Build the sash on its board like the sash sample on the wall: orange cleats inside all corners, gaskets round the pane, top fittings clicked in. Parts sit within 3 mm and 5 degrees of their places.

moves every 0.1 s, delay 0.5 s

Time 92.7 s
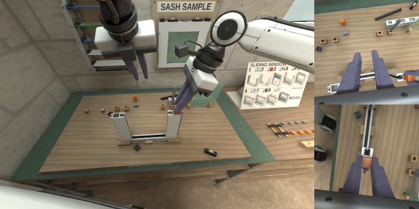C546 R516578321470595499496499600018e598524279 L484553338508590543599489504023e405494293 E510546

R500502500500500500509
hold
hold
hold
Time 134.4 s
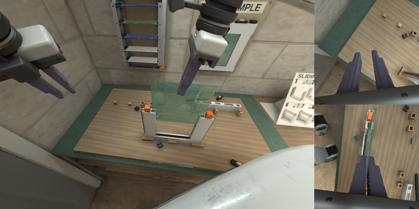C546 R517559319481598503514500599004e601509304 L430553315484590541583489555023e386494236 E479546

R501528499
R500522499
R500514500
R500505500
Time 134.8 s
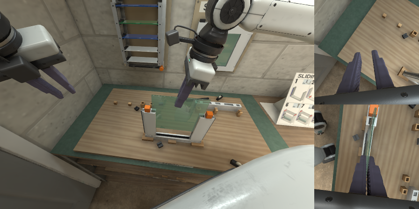C546 R517573319481598503513500599004e603515305 L430553315485590541583489555023e386494236 E479546

hold
hold
R500500500
R500502500
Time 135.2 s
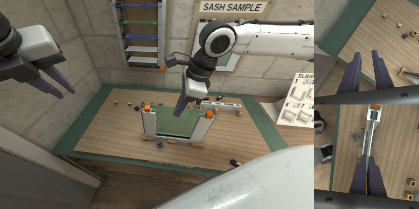C546 R517585319481598502513500599004e604520306 L430553315485590541583489555023e386494236 E479546

R500503500
R500503500
R500503500
R500504500
R500504500
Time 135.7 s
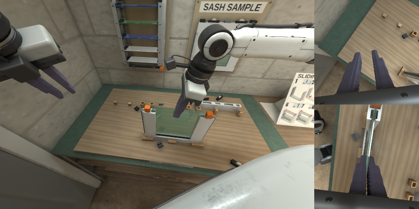C546 R517586319481598502513500599004e604520306 L430553315484590541583489555023e386494236 E479546

R500503499e501497499
R500503499500500500510
hold
hold
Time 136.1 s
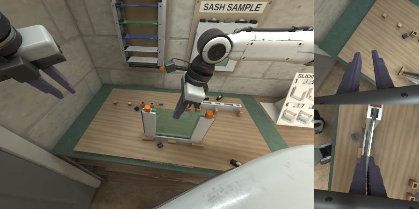C546 R517588319481598502513500599004e604521306 L430553315484590541583489555023e386494236 E479546

hold
hold
hold
hold
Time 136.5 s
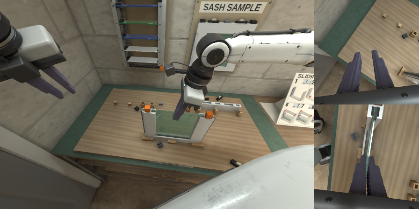C546 R517590319481598502513500599004e604521306 L430553315484590541583489555023e386494236 E479546

hold
R501486501500501500500
R501471502500502500500
R503459504499504499500
R505454506498508499522
R510466515497517497500
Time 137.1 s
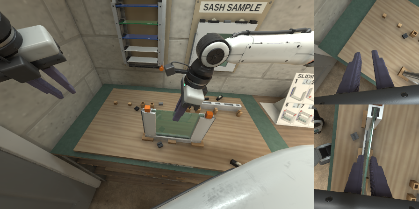C546 R517590319481598502513500599014e604521306 L430553315484590541583489555023e386494236 E479546

R516485524496526496500e496490499
R520505529496532495500
R521517531496535495500
R522524532497536495500
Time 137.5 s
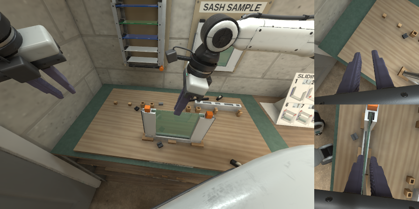C546 R518578320481598503517501599014e604518305 L430553315484590541583489555023e386494236 E479546

R522526532498536495500
R522526531499535495500e496503504
R522526531499535495500e494502505
R521526532500535495500e492503507
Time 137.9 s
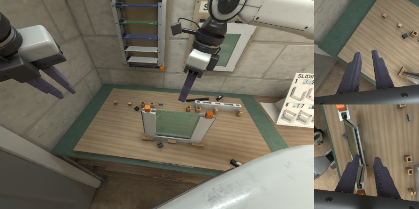C546 R524570329487599503551504586036e603514305 L430553315485590541583489555023e386494236 E479546

R521526531502535495500
R521526531503536495500
R521526531503536495500
R521525531504535495500
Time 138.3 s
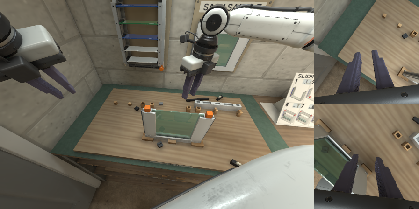C546 R534581343497600503589502546036e602517306 L430553315484590541583489555023e386494236 E479546

R521525532505535495500e485505510
R521525532506535495500e482505511
R522526531506535495500
R522526531507535495500
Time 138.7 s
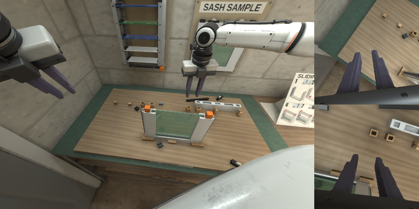C546 R543593357506600503600494493036e598519310 L430553315484590541583489555023e386494236 E479546

R521526532508534495500
R520526531509534495500
R519526529510532496500
R515523523508525497500
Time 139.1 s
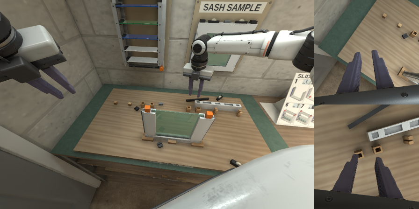C546 R553604371516599503581489442036e591522315 L430553315484590541583489555023e386494236 E479546

R510518516506516498500
R504510508504508499500
hold
hold
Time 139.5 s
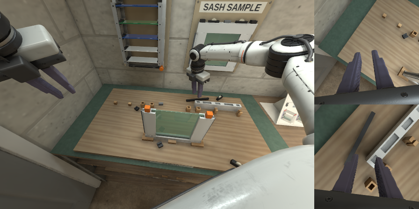C546 R563616385525597502538492408036e580530320 L430553315484590541583489555023e386494236 E479546

R500512501
R500523501499499500500e488512502
R499523500
R499516501
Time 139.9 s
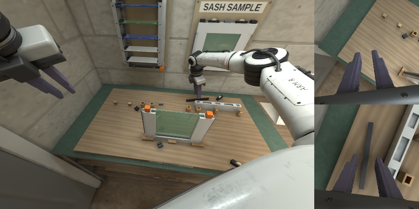C546 R568624392529596503511500401036e573537323 L430553315484590541583489555023e386494236 E479546

R500509500
hold
hold
R500499500501500500464
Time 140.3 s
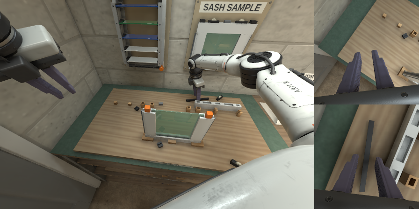C546 R568629392529596503512499401036e570540323 L430553315484590541583489555023e386494236 E479546

hold
hold
hold
hold
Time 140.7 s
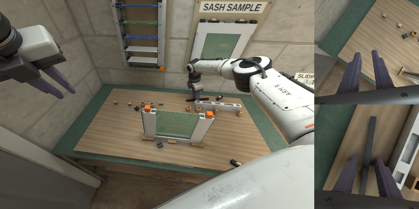C546 R568634392529596503512499401036e568543323 L430553315484590541583489555023e386494236 E479546

hold
hold
hold
R499488499499499500500
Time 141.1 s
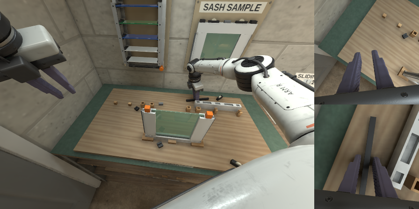C546 R568633392529596504512500401014e569542323 L430553315484590541583489555023e386494236 E479546

R498475497499496500500
R493465489499487499500
R489461481498478499500
R485464475498472499500e535467486
R483470471497468499500e532475485
R482473469496466499500e532489484
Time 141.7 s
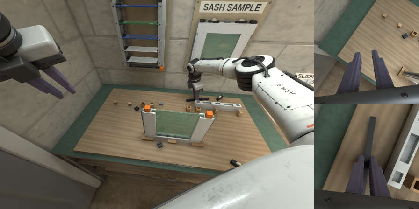C546 R567632392529596503513500401011e570541323 L430553315484590541583489555023e386494236 E479546

R481474470496465498500e527492485
R481475471497465498500e521489486
R481475470498466497500
R481476469498466497500
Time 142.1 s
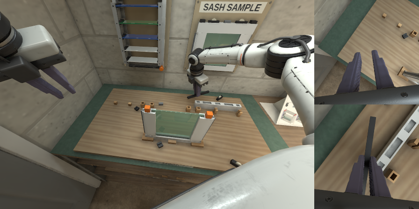C546 R563616385528595511542498409011e584527319 L430553315485590541583489555023e386494236 E479546

R481476470498466497500
R481475470498466497500
R480475470499466497500
R480475470500466498500e512492487
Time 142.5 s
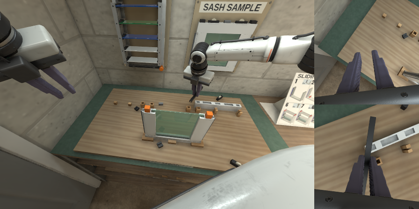C546 R554604372522595521582494443011e596521312 L430553315485590541583489555023e386494236 E479546

R480475469500466498500e511494488
R480475469500466497500e509496490
R480476469500466497500e507497492
R479476469501466498500e506496492
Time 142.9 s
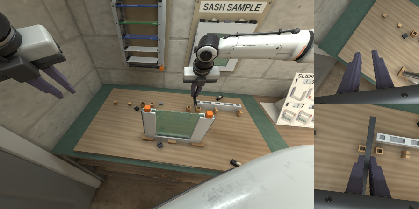C546 R546593359513595529599489492011e604519306 L430553315485590540583489555023e386494236 E479546

R480477468501465498500
R480483468501465498500
R480491468502466498500
R480500470502468499500
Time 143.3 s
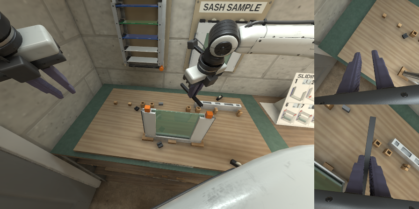C546 R537581345500594534589485543011e609517300 L430553315485590541583489555023e386494236 E479546

R482507472502470500500
R488511480501479500500
R494513490500490500500e501501499
R498509497
